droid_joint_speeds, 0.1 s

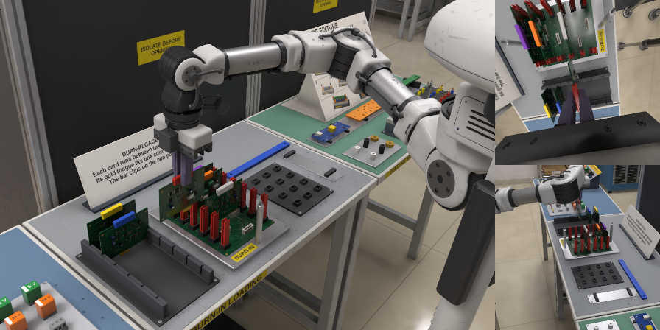R joints 13 103 -85 103 -78 91 -15, 624 315 198, 2 1 -100, -96 -27 -2, 8. Torso joints 642. Base. Camera -121 686 737, 70 -49 -52, -55 -83 5

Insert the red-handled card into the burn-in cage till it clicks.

[0.64, 0.00, 0.14, 0.53, 0.11, 0.04, -0.10, 1.00, 0.000, 0.000, 0.000, 0.00]
